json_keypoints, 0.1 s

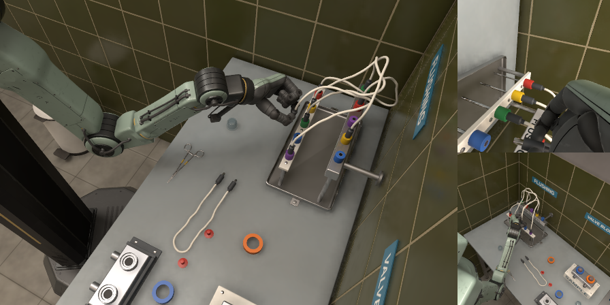R 743 -10 1059, 77 -43 -47, 45 89 -8, 0, tips 22 41 128, 25 67 130, 8 54 76, -13 52 68. Base. Camera 521 -584 1770, 4 55 -83, 100 -7 0
{"arm": {"points": [650.7, 42.0, 1115.6, 738.3, -18.8, 1059.6, 747.4, -0.8, 1058.0], "thumb": [21.6, 41.4, 127.7], "index": [24.8, 67.3, 130.2], "middle": [8.4, 54.2, 76.0], "ring": [-13.4, 52.0, 67.8]}, "base": [0.0, 0.0, 0.000]}

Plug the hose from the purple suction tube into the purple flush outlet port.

{"arm": {"points": [679.7, 36.9, 1137.1, 770.1, -25.7, 1088.0, 780.0, -8.3, 1088.0], "thumb": [26.8, 69.3, 110.6], "index": [30.8, 41.3, 110.2], "middle": [8.4, 54.3, 76.0], "ring": [-13.3, 52.1, 67.8]}, "base": [0.1, 0.0, 0.000]}
